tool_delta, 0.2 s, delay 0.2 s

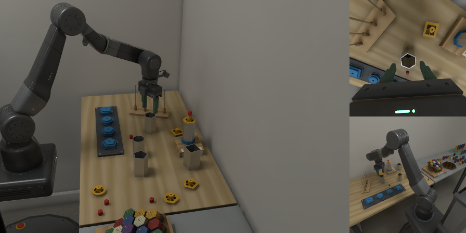R -85 746 1349, -1 100 0, 69 0 -72, 65. Base. Camera 1672, 2 50 86, 100 -4 0

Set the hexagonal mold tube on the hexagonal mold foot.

R500503509500500500500 B500500500
